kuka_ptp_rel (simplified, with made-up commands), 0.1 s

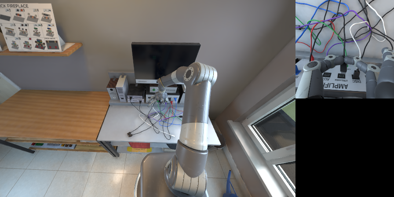R joints 17 47 24 94 -39 50 -83, 656 5 145, 3 0 -100, 2 100 0, 0, tips 0 -13 158, 30 112 166, 0 8 160, -30 112 167. Torso joints 812. Base. Camera 20 153 921, 68 -3 -74, -4 -100 0

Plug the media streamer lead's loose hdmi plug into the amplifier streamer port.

PTP_REL {A1 -0.22, A2 0.66, A3 -0.12, A4 -1.09, A5 -0.10, A6 0.38, A7 -0.16}
SET_middle({middle_x 0.0, middle_y -1.0, middle_z -0.5})
SET_ring({ring_x 0.0, ring_y -0.9, ring_z 0.9})
